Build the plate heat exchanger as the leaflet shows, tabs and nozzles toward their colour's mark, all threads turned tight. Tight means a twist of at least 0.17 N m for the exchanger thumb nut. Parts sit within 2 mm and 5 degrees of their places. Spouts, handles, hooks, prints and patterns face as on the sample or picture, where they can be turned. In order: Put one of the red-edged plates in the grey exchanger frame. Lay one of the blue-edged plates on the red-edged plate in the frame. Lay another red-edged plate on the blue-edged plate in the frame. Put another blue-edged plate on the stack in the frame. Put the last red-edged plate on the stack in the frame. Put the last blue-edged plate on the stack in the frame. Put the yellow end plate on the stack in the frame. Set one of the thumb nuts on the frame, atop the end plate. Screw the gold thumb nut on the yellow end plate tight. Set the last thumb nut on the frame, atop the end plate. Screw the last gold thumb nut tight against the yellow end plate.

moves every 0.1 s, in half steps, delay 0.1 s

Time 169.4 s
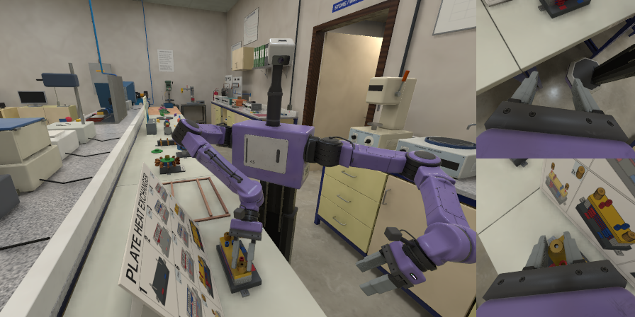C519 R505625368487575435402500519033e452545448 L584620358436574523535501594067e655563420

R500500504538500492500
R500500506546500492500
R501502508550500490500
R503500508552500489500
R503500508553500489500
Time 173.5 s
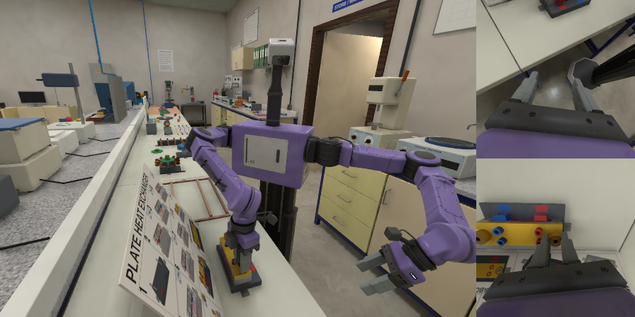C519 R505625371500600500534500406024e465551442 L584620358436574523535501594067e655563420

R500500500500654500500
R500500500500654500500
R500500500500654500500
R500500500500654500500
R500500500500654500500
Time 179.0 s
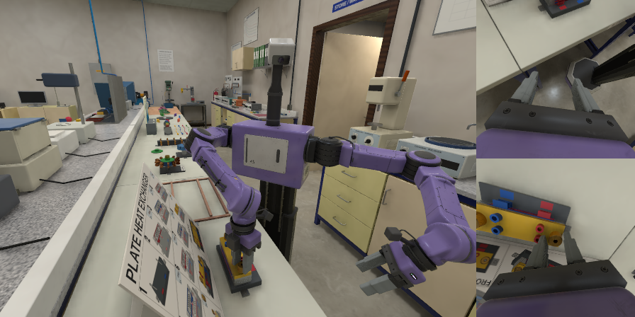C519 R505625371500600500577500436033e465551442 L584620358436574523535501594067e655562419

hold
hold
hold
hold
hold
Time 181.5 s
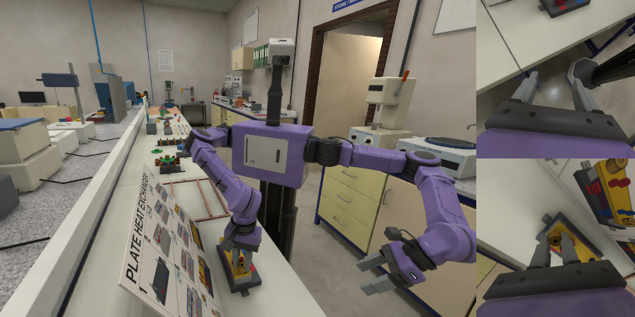C519 R506625371500600500412500548024e465552442 L584620358436574523535501594067e655563420

R499500498500654500500
R497500499500654500500
R497500499500654500500
R497500499500654500500
R498500501500654500500
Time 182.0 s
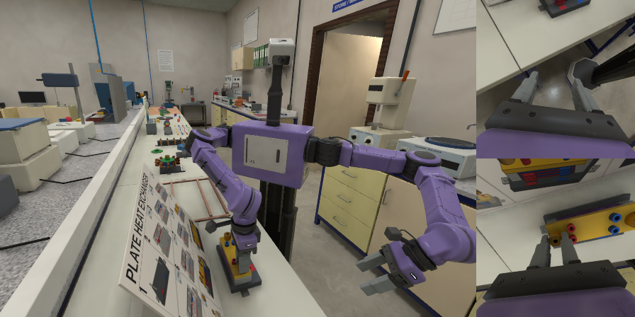C519 R506625371500600500493500600024e464553442 L584620358436574523535501594067e655563420

R498500501500654500500
R498500501500652500500
R498500501500646500500
R498500501500608500500
R498500501500566500500
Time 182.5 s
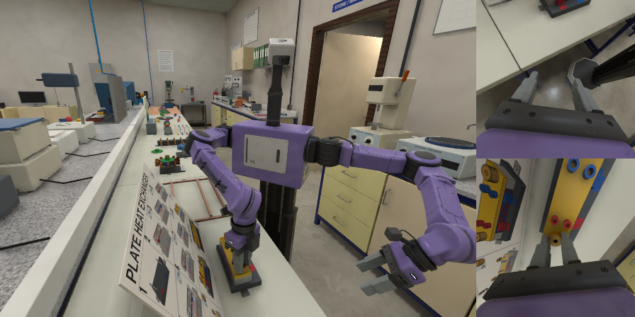C519 R506626371500600500579500561024e464554442 L584620358436574523535501594067e655563420

hold
hold
hold
hold
R498500501500456500510
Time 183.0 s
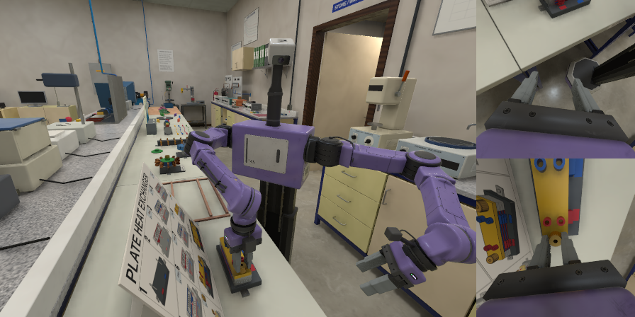C519 R506626371500600500590500544024e464554442 L584620358436574523535501594067e655563420

R498500501500410500509
R498498501500372500500
R501498502500354500500
R501498502500350500500
R501500502500348500500
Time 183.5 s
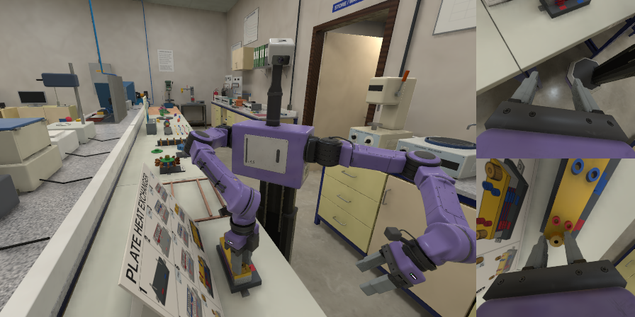C519 R505625371500600500547500588033e464554442 L584620358436574523535501594067e655563419

R500500500500346500500
R500500500500346500500
R500500500500346500500
R500500500500346500500
R500500500500346500500
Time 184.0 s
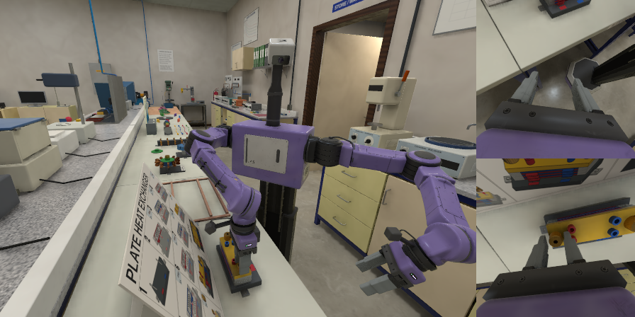C519 R505625371500600500460500592033e464553442 L584620358436574523535501594067e655563420

R500500500500346500500
R500500500500346500500
R500500500500346500500
R500500500500348500500
R500500500499348498500
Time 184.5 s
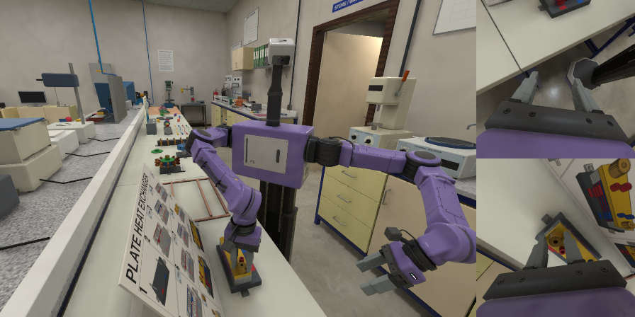C519 R505626371500600500400500505033e465552442 L584620358436574523535501594067e655563420

R500500500499348498500
R498498501499346498500
R498498501500346500500
R499498503500346500500
R501500502500346500500
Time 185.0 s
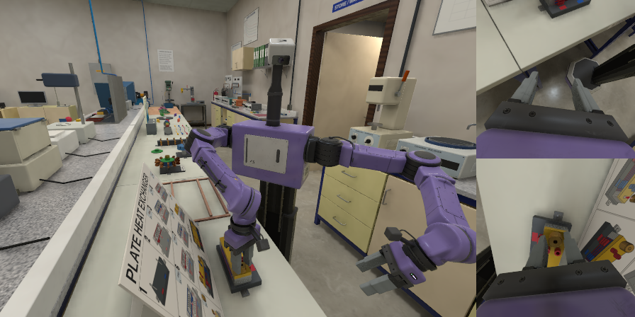C519 R505625371500600500434500425033e465552442 L584620358436574523535501594067e655563420

R501500502500346500500
R500500500500346500500
R500500500500346500500
R500500500500346500500
R500500500500346500500
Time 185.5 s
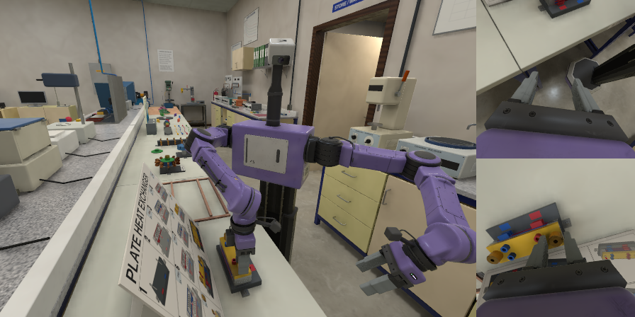C519 R505625371500600500537500407033e465552442 L584620358436574523535501594067e655563420

R500500500500348500500
R500500500500354500500
R500500500500392500500
R500498500500434500500
hold
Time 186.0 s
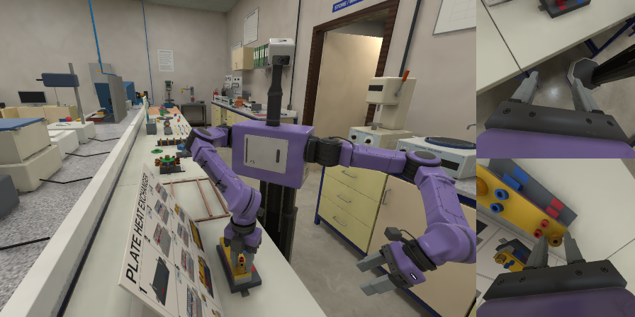C519 R506626371500600500596500472033e465552442 L584620358436574523535501594067e655563420

hold
R498500501
hold
R498500501500508500486
R500500500500546500500
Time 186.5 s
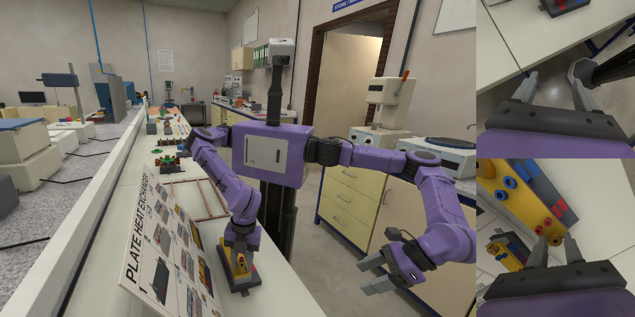C519 R505625371500600500598500479033e465551442 L584620358436574523535501594067e655563420

R500500500500588500500e503494501
R500500500500624500500
R500500500500644500500
R500500500500650500500
R500500500500652500500
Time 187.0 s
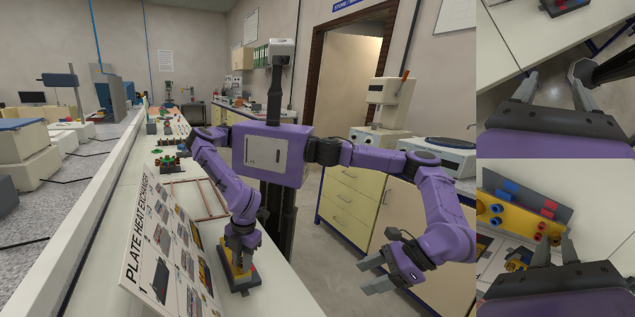C519 R505625371500600500567500426024e465551442 L584620358436574523535501594067e655563420

R500500500500654500500
R500500500500654500500
R500500500500654500500
R500500500500654500500
R500500500500654500500
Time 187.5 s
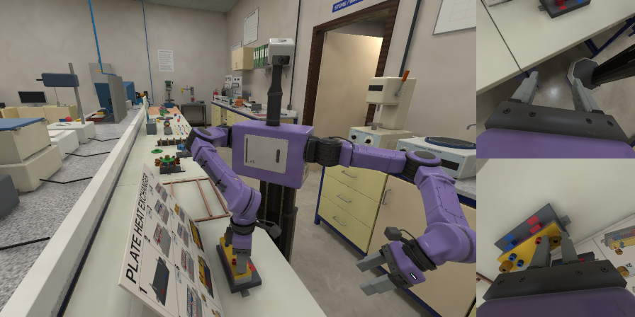C519 R505625371500600500474500403024e465552442 L584620358436574523535501594067e655563420

R500500500500654500500
R500500500500654500500
R500500500500654500500
R499500498500654500500
R499500498500652500500
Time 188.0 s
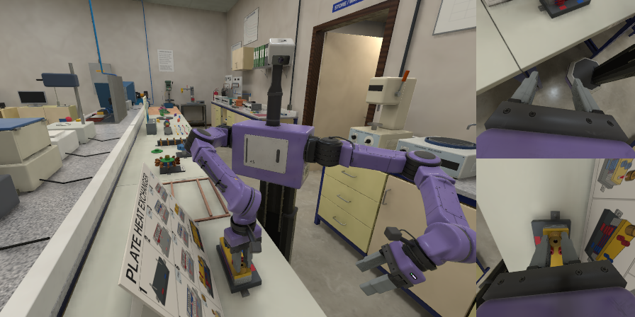C519 R505626371500600500405500470024e465552442 L584620358436574523535501594067e655563420

R499500498500652500500e503496501
R499500498500654500500
R497500499500654500500
R497500499500654500500
R497500499500654500500
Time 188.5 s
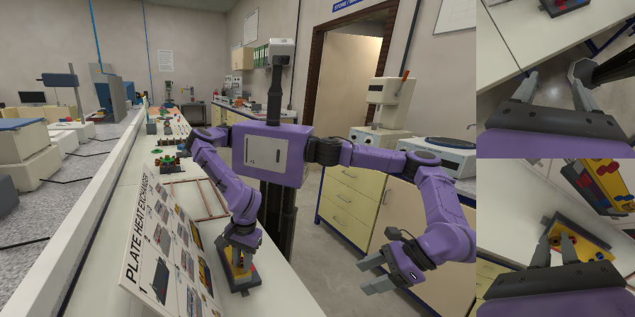C519 R506626371500600500417500556024e465552442 L584620358436574523535501594067e655562420

R497500499500654500500
R497500499500654500500
R498500501500654500500
R498500501500654500500
R498500501500654500500
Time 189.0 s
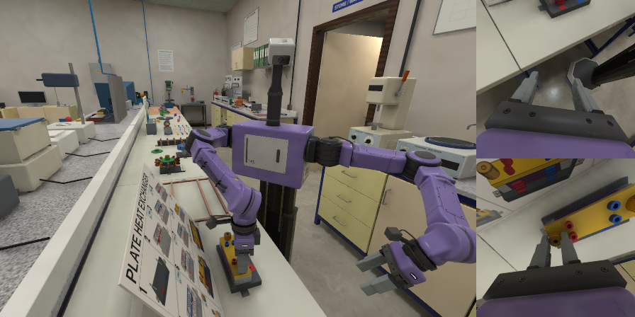C519 R506626371500600500513500599024e464553442 L584620358436574523535501594067e655562420

R498500501500654500500
R498500501500646500500
R498500501500608500500
R498500501500566500500
hold
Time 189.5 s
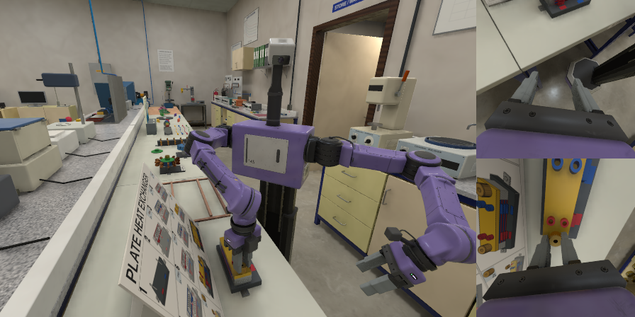C519 R506626371500600500586500551024e464554442 L584620358436574523535501594067e655562419

hold
hold
hold
R498500501500456500510
R498500501500410500509
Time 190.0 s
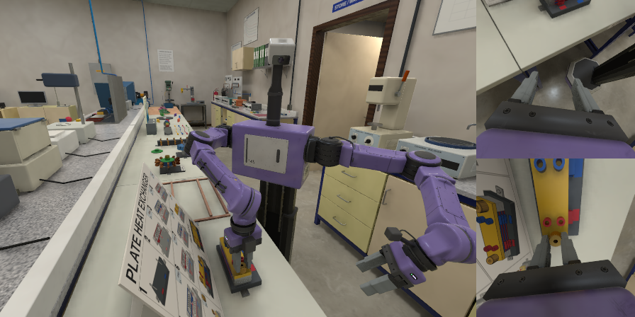C519 R506626371500600500590500544024e464554442 L584620358436574523535501594067e655562419

R498500501500370500500
R498500501500354500500
R498500501500350500500
R498500501500348500500
R500500500500346500500
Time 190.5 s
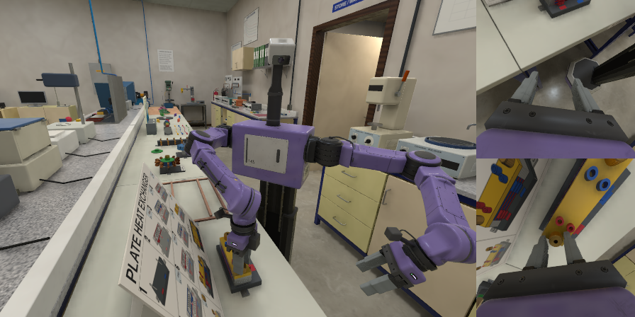C519 R505626371500600500538500592033e464554442 L584620358436574523535501594067e655562419

R500500500500346500500
R500500500500346500500
R500500500500346500500
R500500500500346500500
R500500500500346500500
